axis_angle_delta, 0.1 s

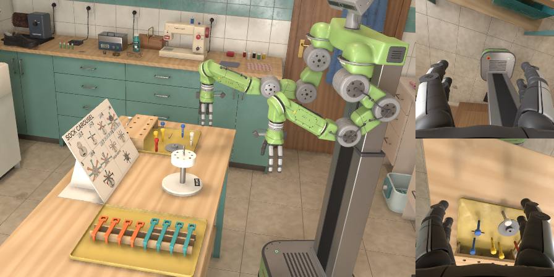R 576 -270 987, 0 0 -100, 0 100 0, 126, tips 18 -74 147, 18 74 147, -18 74 147, -18 -74 147. L 345 178 987, 0 0 -100, 0 -100 0, 126, tips 18 74 147, 18 -74 147, -18 -74 147, -18 74 147. Base. Camera 811 1702 1809, -12 -90 -43, -99 10 7

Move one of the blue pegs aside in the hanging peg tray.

right position: 0.0 0.0 0.1; rotation: -0.67 -0.74 0.01 0.1
left position: -0.1 0.1 0.0; rotation: -0.74 -0.67 0.02 0.1
base: 2.9 -0.8 6.7
